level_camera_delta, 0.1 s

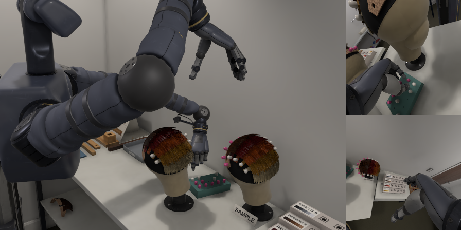R 115 230 897, 0 100 0, 98 0 21, 96, tips 15 -12 123, 21 106 124, 4 106 125, -13 107 122, -28 104 102. L 110 741 1345, -1 100 1, 10 0 99, 6, tips 15 -31 125, 16 -62 125, 7 -43 74, -10 -40 66, -22 -39 59. Base. Camera 849, 1 36 93, 100 -3 0

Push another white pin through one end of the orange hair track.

R500500500 L499523502500497499501t500500500i500500500m500500500r500500500l500500500 B500500500
